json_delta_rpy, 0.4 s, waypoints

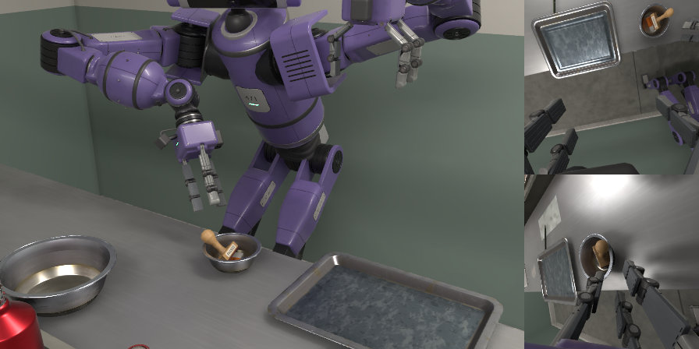R 481 165 851, 31 54 -78, -39 -68 -62, 25. L 386 480 1129, 0 0 -100, 0 -100 0, 128. Camera 1355 901 1366, -76 -52 -38, -56 83 -1

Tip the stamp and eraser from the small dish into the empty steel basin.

{"right": {"position": {"x": 27.3, "y": 49.2, "z": -62.8}, "rotation": {"roll": 0.0, "pitch": -0.1, "yaw": 0.0}}, "left": {"position": {"x": 0.3, "y": 0.1, "z": -0.2}}}
